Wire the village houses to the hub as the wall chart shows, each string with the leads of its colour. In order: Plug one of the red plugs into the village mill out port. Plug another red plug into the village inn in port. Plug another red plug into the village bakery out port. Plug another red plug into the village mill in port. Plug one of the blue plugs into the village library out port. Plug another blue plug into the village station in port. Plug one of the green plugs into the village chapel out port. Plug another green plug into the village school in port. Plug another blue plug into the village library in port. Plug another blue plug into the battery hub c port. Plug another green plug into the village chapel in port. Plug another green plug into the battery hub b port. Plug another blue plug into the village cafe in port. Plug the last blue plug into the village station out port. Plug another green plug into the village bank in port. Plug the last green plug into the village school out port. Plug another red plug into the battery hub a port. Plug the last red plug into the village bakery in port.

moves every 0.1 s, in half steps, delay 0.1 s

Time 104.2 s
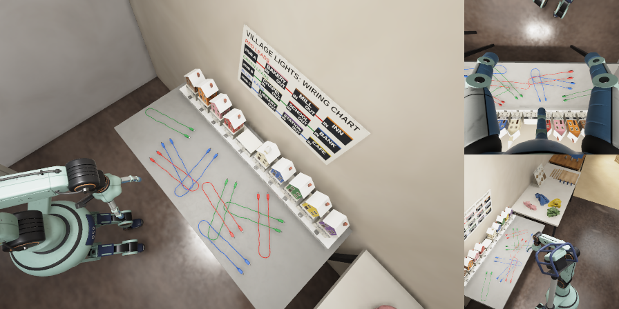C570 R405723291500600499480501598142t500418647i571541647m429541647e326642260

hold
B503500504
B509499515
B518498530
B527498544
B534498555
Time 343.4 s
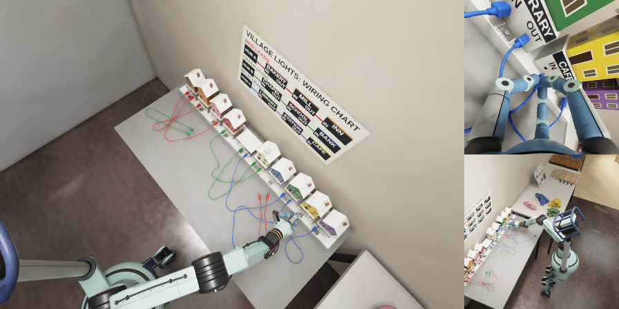C570 R591800279570543557571455447004t500488645i504502642m489508645e491707227

R505502507496502503500
R511500511493502507500t499516491i500499500
R511500511495502505500
R507500509
R507500507
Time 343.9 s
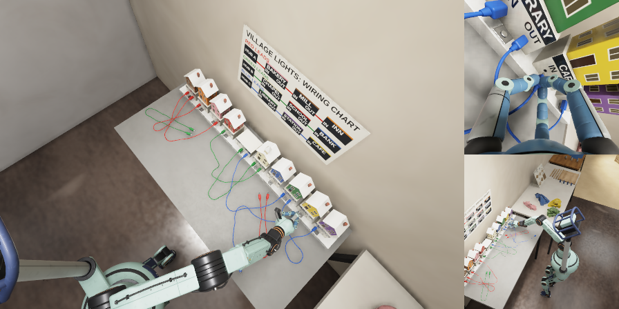C570 R593800281569547555572455447004t500488645i504502642m489508645e491708228

R507500507
R507500507
R507500505
R505502505t499517489i499499499m516481485
R505502505t499519488i496497498m519480483
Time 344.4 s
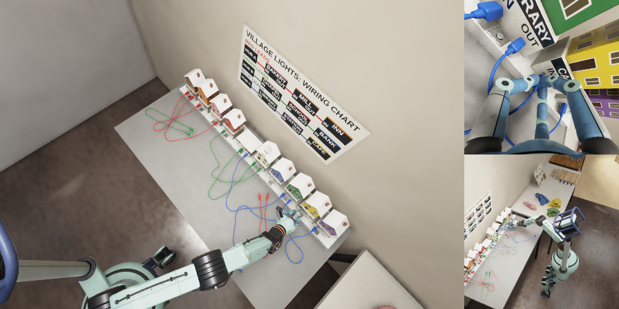C570 R594800282569547555572455447004t500488645i504502643m489508645e491709229

Rt499521486i493496496m521478480
Rt499521486i492495495m522478479
Rt499521486
Rt499520487
hold
R507502505t499520487i493496496
R511504509
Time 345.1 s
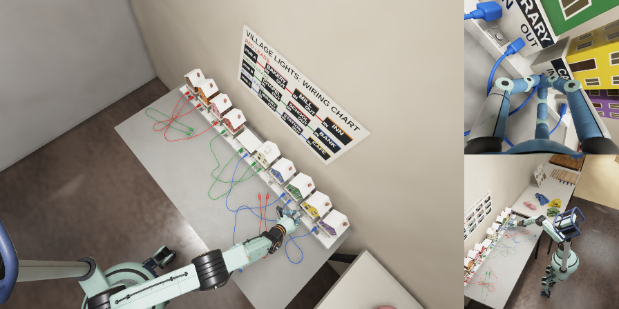C570 R595800282569547555572455447004t500488644i504502642m490508645e491710229

R513504512
R515504512
R515504512t499520487i494497497
R513506512
Rt500517490i484491486m523485483
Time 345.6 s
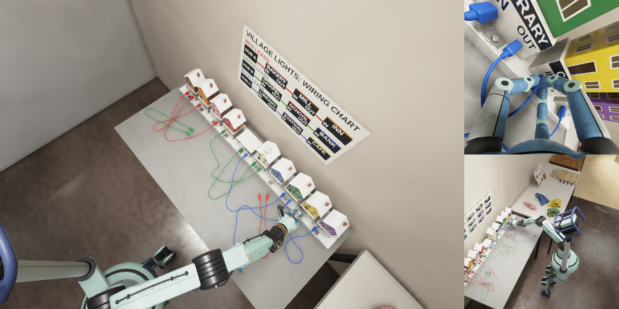C570 R596800284569547555572455447003t500488644i504502642m490508645e491711229

hold
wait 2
R507504507t500509496i492495495m512491493
R505504505t500499500i500500501m501500500
R504504502t500498500i502501500m498501500
R502504502t500496500i504502500m497502500
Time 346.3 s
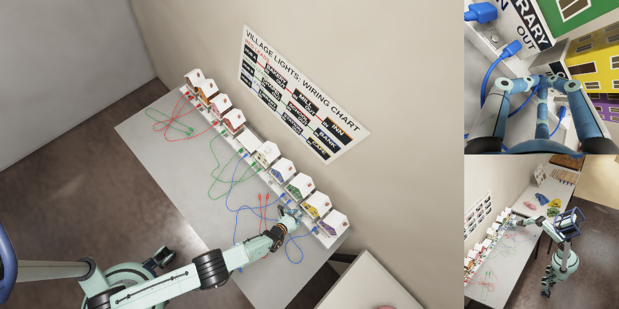C570 R596800284569547555572455447004t500487644i504502642m489509645e491711229

R498498498t500491501i513507502m492503500
R495488495t500488502i517510504m490503501
R489476491t500492502i514509504m491502501
R484470486500502502500i508505503m495501501
R476468479501508504500m499500501
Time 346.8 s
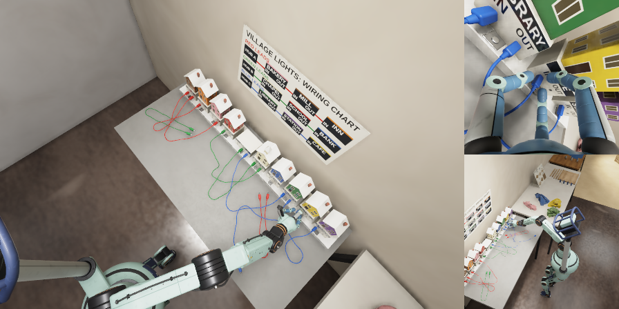C570 R595798283569547555572455447030t500476646i518510645m480513646e491708229

R467470472503514504500
R456474462505522507500
R449480453505530511500
R446488451507534511500
R444494449507534511500
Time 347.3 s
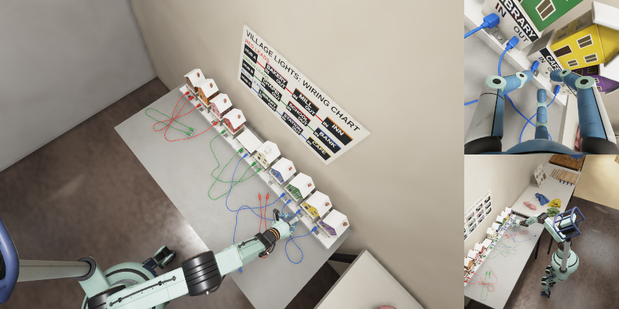C570 R585790274575549544565461434033t500475646i521512646m479513647e484692228

R444500449507534511500
R444504449509534509500
R444506449509534507500
R444506449509534507500
R444506449509534507500
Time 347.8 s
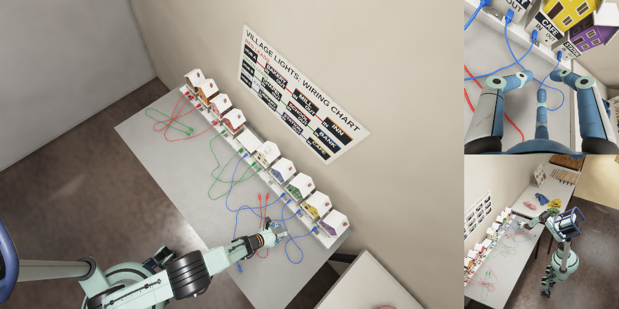C570 R570790259581553524544472414033t500475646i521512646m479513647e476681228

R444504449511534507500
R448500451511534505500
R451498456509532505500
R460498465508524503500
R473500476506516503500
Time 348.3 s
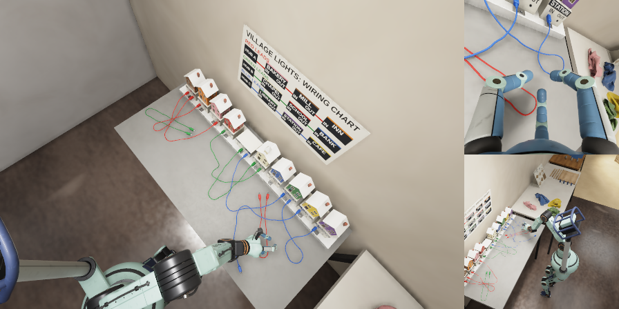C570 R556790245582556505517483403033t500475646i521512646m479513647e470674229

R488500486502510502500
hold
hold
hold
B501500500
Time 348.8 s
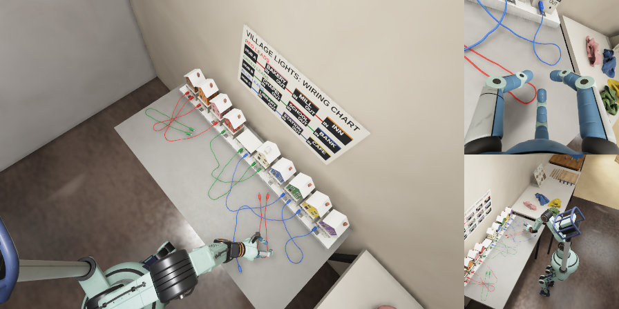C570 R552790241582557499509486401033t500475646i521512646m479513647e469673229

B508503500
B522509500
R501502504500500500500 B537515500
B546519500
R503504506 B548520500
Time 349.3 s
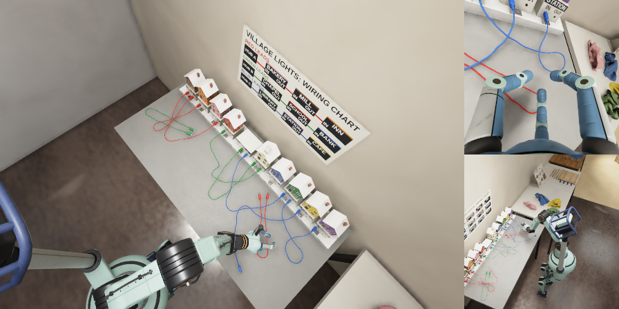C570 R557790252582557500509486401033t500475646i521512646m479513647e473673237

B545518500
B535514500
B521508500
hold
hold
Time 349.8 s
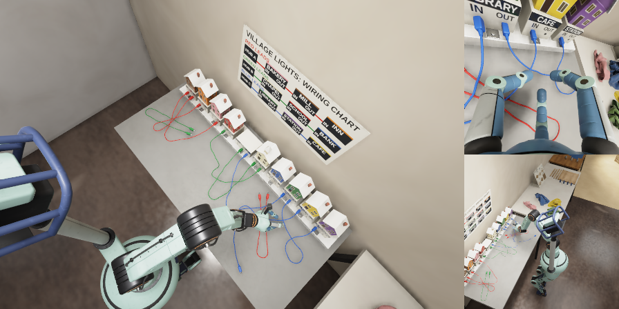C570 R567790271582558499509485401033t500475646i521512646m479513647e483673258

hold
hold
hold
hold
hold
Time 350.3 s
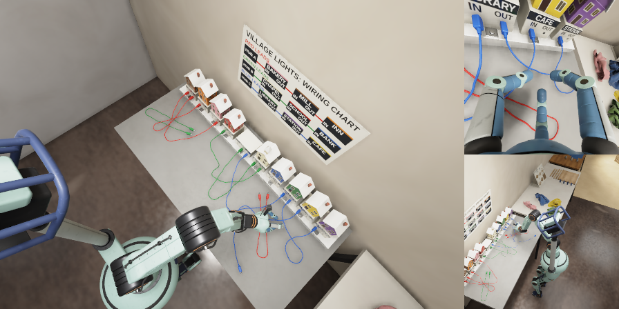C570 R566790270582557500509486401033t500475646i521512646m479513647e483673257

R491502493498506500500
R480504485496514501500
R467504476494522503500
R458506467494528503500
R451508460492532503500
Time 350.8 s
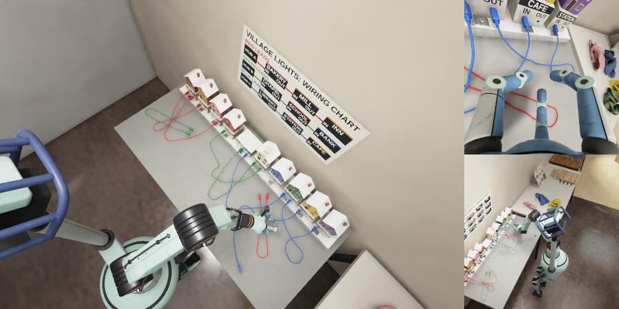C570 R561791265580558488498483402033t500475646i521512646m479513647e481672259

R449508459492534503500
R449508459491536505500
R447506459491536507500
R447506457491536507500
R449504457491536507500
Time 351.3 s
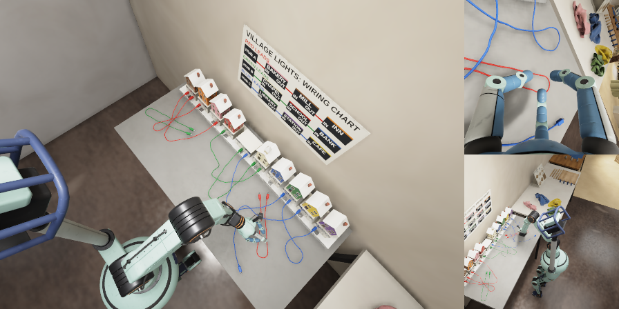C570 R546792253570559460469475408033t500475646i521512646m479513647e478672263

R449506457493536507500
R449506459493536507500
R449508459493536509500
R451510458495536509500
R453514458495536509500
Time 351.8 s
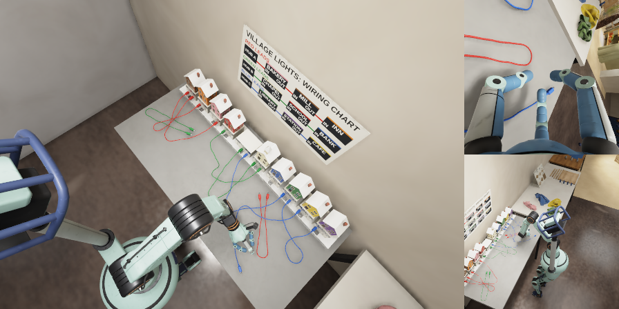C570 R532794241549560437443466425033t500475646i521512646m479513647e478673265

R455516458495534509500
R465522459497528508500
R476528463497522506500
R489526472
R500518486500504500500
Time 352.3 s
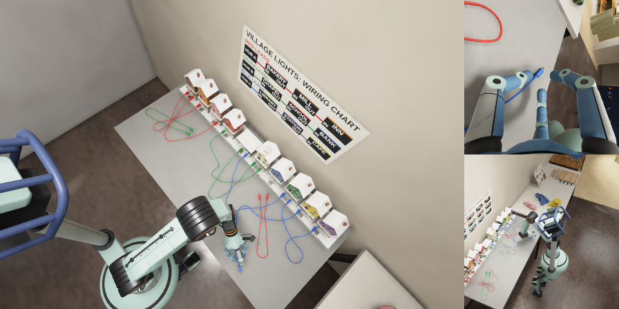C570 R522800230527560425429460442033t500475646i521512646m479513647e482677265

R501512492500502500500
R501508494
R500506496
hold
hold
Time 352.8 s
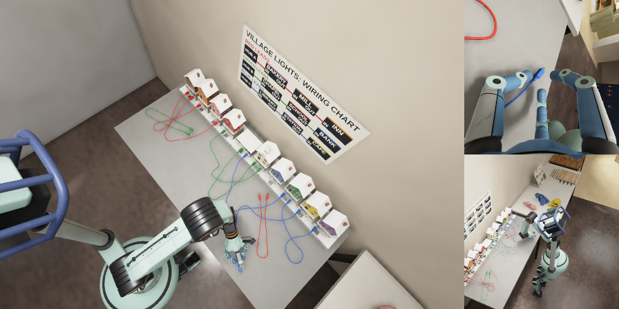C570 R522803228526560424428460443033t500475646i521512646m479513647e485680265

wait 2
R498516482500502500500
R496530463500504500500
R501532462
R506526470m501499500
R506520483t500504499i496498499m505497498
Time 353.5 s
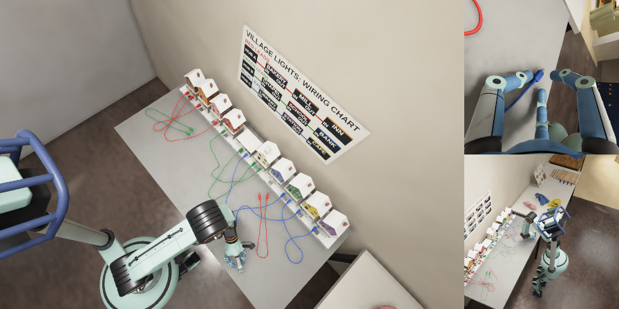C570 R522808222525560424427460445033t500475646i521512646m479513647e489684263

R503516490t500504500i497498500m503498500
R500514496t500500501i498499499m502498499
R499512496t500501500i494497498m504496498
R499512496t500503499i490494496m508493496
hold
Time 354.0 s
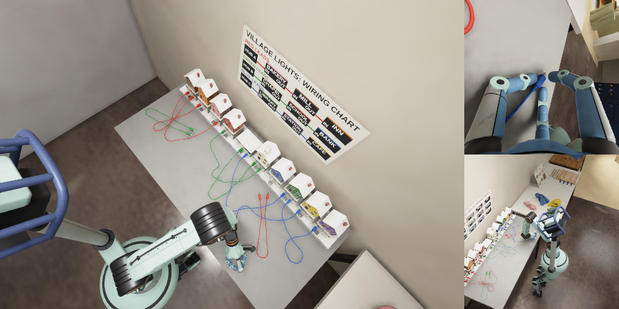C570 R523810220525560424427461444021t500483644i518510645m485511645e491686262

R498510498
Rt500500501i497498499m504495498
R496502498t500500501m504494498
R496494498
R496484498t500501501i499499500
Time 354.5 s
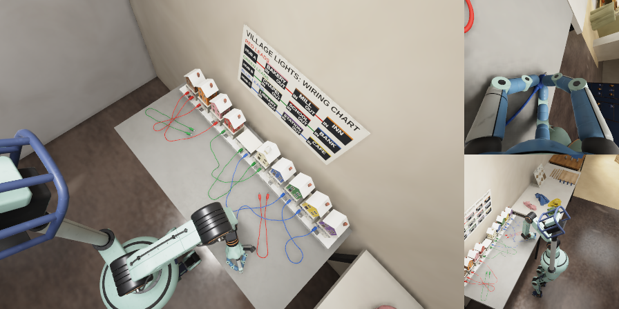C570 R523811220525560424427461444009t500487642i508505642m489509644e492687262

R500472500i500500501m502496499
R500466500t500502500i503502502m498498501
R500470500t500501500i504503502m497499501
R500476500t500502500i503502502m499498501
R500484500m501498500
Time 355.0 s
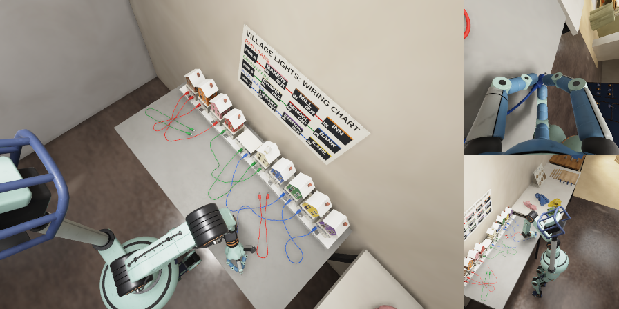C570 R522804219525560424427460444012t500485645i510506643m488508645e488681260

R500492500
Ri499499500m503498499
hold
Rm503498499
R500498500t500504499i498499499m504497498
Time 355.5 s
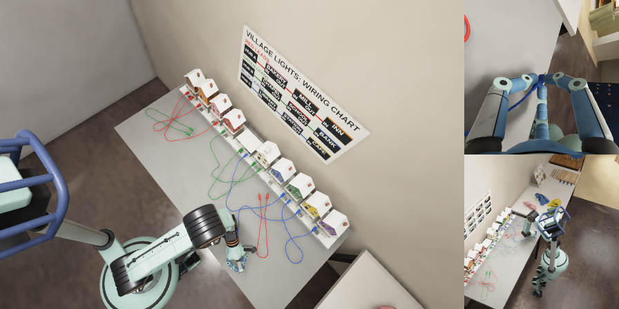C570 R523802219525560424427460444012t500485645i511506645m488508646e487679260

R508490503500494498500t500507497i494497497m508494496
R518480504500486496500t500509496i492496496m510493495
R527466507501478494500i493496496m510492494
R535456508499472492500t500508496
R541448509501468492500t500511495i495497497m511489493
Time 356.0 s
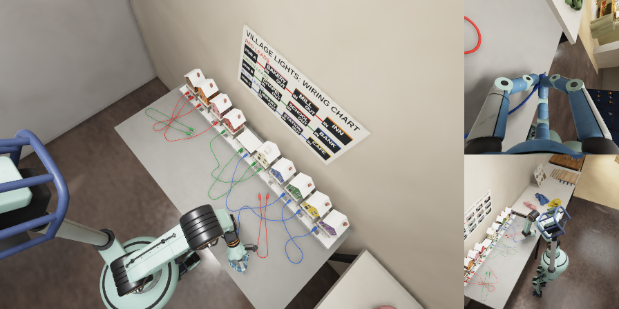C570 R526797220533560427432462437006t500487645i505503642m490509645e484675258

R545444510501466492500t500513493i493496496m514488490
R545444510501466490500t500514493i492495495m515487489
R545446512503466490500i493496496m515486489
R545446512503464490500t500515491i491494494m518484486
R547446510503464490500t500514492i493496496m516485488
